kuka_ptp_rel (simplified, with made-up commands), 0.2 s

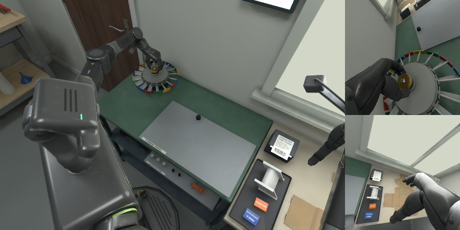R joints 120 45 -71 78 -98 103 -148, 502 -286 541, 0 0 -100, 100 0 0, 96, tips 15 -12 123, 21 106 124, 4 106 125, -13 107 122, -28 104 102. L joints 77 65 -82 34 128 -78 -86, 470 600 131, 0 -1 -100, -67 74 0, 41, tips 15 -19 124, 24 -74 126, 6 -75 126, -10 -43 56, -22 -42 51. Torso joints 341. Base. Camera 101 -289 943, 29 52 -80, 87 -50 -1

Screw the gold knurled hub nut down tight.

R: PTP_REL {A1 0.02, A2 -0.04, A3 0.00, A4 0.03, A5 0.00, A6 0.03, A7 0.06}
L: PTP_REL {A1 -1.50, A2 5.19, A3 0.06, A4 10.37, A5 -0.79, A6 9.01, A7 10.38}
L: GRIP(44.0)
L: SET_thumb({thumb_x -0.1, thumb_y 1.8, thumb_z 0.2})
L: SET_index({index_x 0.3, index_y -1.3, index_z 0.0})
L: SET_middle({middle_x 0.0, middle_y -2.2, middle_z 0.3})
